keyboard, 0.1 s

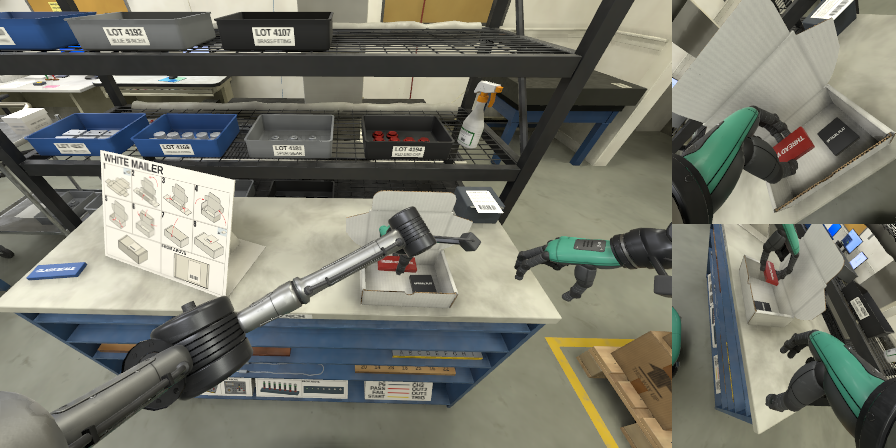R 436 463 318, 1 100 0, -75 1 66, 70, tips 15 4 124, 24 89 126, 6 89 125, -10 40 66, -21 39 60. L 150 485 397, 0 100 0, -16 0 -99, 35, tips 15 -20 124, 24 -71 126, 7 -70 125, -10 -43 56, -22 -42 51. Base. Head 2 42. Camera 787, 0 68 74, 100 0 0

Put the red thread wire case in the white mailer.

L> f13 w3 x15
